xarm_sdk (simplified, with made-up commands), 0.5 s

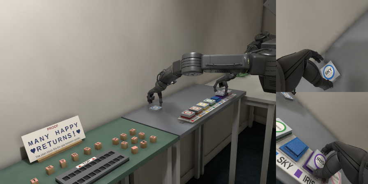R 435 -167 50, 0 0 -100, 100 0 0, 48, tips 12 8 104, 20 69 105, 5 69 105, -9 34 48, -18 34 44. L 665 219 44, 0 0 -100, -100 7 0, 65, tips 12 0 104, 20 -78 105, 5 -78 105, -8 -34 55, -18 -33 50. Base. Camera -230 1364 555, 64 -71 -29, -75 -66 -5
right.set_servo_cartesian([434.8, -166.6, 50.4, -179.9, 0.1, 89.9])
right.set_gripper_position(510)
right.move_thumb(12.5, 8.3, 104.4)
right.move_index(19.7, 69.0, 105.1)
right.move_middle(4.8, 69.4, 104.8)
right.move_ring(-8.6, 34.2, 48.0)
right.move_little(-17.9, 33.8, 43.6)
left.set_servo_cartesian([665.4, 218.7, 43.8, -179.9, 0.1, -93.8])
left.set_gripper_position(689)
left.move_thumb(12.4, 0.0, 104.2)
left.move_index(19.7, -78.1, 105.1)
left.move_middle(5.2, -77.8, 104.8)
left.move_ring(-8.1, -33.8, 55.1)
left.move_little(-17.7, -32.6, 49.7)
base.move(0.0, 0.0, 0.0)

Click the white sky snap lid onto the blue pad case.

right.set_servo_cartesian([435.1, -165.2, 35.3, -179.8, 0.1, 88.6])
right.set_gripper_position(357)
right.move_thumb(16.5, 52.7, 88.4)
right.move_index(17.8, 44.0, 99.2)
right.move_middle(4.4, 47.4, 97.8)
right.move_ring(-8.8, 34.3, 47.8)
right.move_little(-17.6, 33.8, 43.6)
left.set_servo_cartesian([664.2, 219.0, 16.1, -179.9, 0.1, -93.8])
left.set_gripper_position(589)
left.move_thumb(12.4, -6.0, 104.2)
left.move_index(19.7, -72.1, 105.1)
left.move_middle(5.2, -72.8, 104.8)
left.move_ring(-8.1, -33.9, 55.1)
left.move_little(-17.6, -32.6, 49.8)
base.move(0.1, 0.0, 0.0)
